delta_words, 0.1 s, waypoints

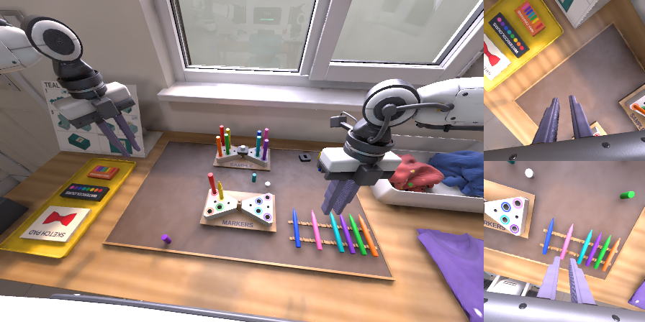R 225 375 189, -1 98 -18, 100 1 3, 18. L -322 318 342, 1 100 0, 58 -1 81, 21. Base. Camera 528, 0 73 68, 100 0 0

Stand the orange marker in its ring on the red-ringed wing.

R right 61 down 1 near 8 tipnear 13 cw 3 tipright 1 L up 1 tipaway 0 B501500500
